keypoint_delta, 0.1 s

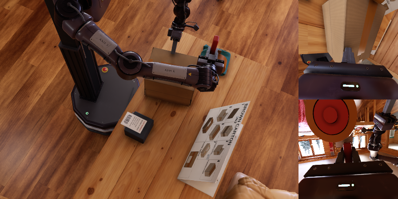R 286 1223 809, 24 26 94, -97 0 25, 22. L 128 1411 927, -16 80 -57, -20 -60 -78, 0. Base. Camera 1624, 0 91 42, 100 0 0

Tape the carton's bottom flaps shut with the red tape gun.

R499502500489501503508499498 L500504500500500498502505505 B500500500
